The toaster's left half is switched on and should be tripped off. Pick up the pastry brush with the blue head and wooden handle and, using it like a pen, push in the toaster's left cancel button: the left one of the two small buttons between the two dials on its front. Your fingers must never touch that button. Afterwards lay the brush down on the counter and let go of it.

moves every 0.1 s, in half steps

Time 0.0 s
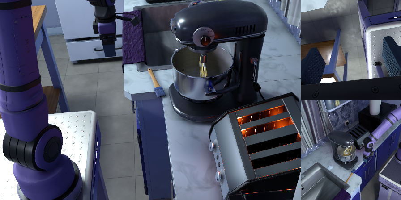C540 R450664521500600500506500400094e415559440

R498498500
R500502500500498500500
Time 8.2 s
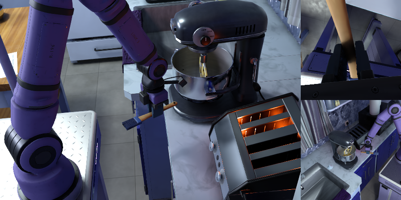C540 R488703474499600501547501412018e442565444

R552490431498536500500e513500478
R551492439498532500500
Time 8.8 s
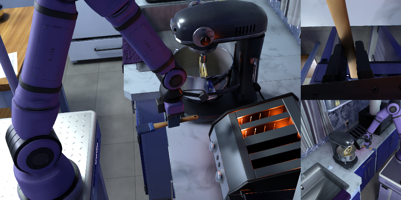C540 R501702460500600500522500402018e446566440

hold
R498498500500500500500
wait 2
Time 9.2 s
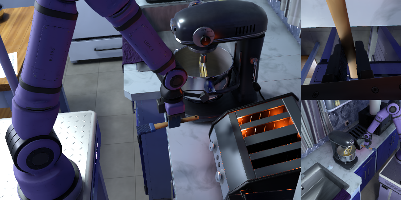C540 R501702460500600500522500402018e446566440

hold
R498498502
hold
R498498502
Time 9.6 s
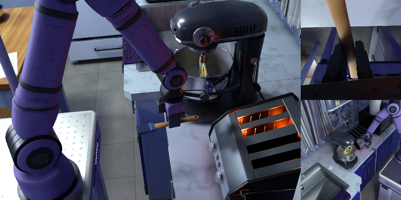C540 R501702460500600500522500402018e446566440

hold
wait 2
R498500489500502502500
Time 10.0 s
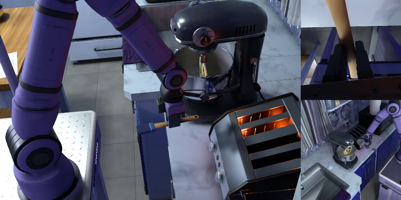C540 R501702461500600500522500402018e446566440

R500504478499504506500
R502508458498508508500
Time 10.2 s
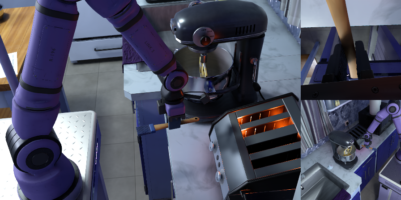C540 R501702459499600500521500402018e447566439

R504512440498512512500
R503514421499516516500
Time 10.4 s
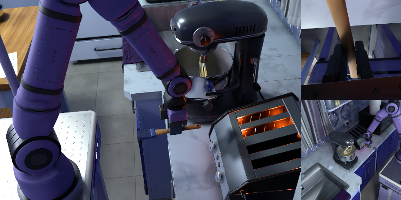C540 R502704452494600499516500401018e450567437

R507518414498516518500
R508518420499514516500
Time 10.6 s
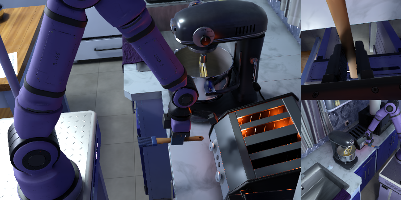C540 R503706442487599499510501401018e455569434

R511514435497512514500
R513510456498510510500
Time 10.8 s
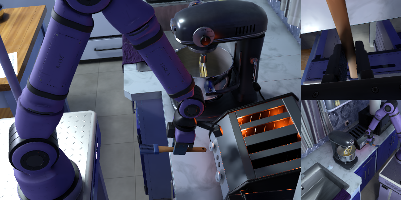C540 R504708435481598499505500400018e459570432

R517508477
R518506489500502502500
